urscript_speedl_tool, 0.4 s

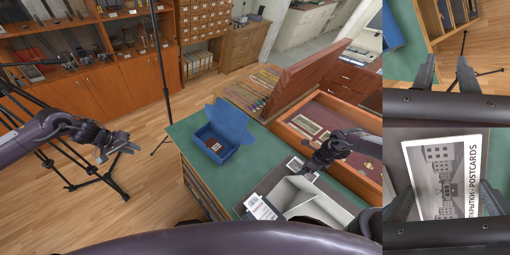R 581 698 287, 0 100 0, 81 0 58, 87. L -250 539 309, 47 87 17, -85 49 -19, 30. Base. Camera 743, 0 78 63, 100 0 0

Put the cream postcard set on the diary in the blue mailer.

speedl(in_tool([0.069, -0.053, -0.165, -0.07, 0.20, -0.12]), a=5) # right
rq_move(70) # right
speedl(in_tool([0.001, 0.000, 0.000, 0.00, 0.00, 0.00]), a=5) # left
rq_move(186) # left
set_base([0.000, 0.000, 0.000])
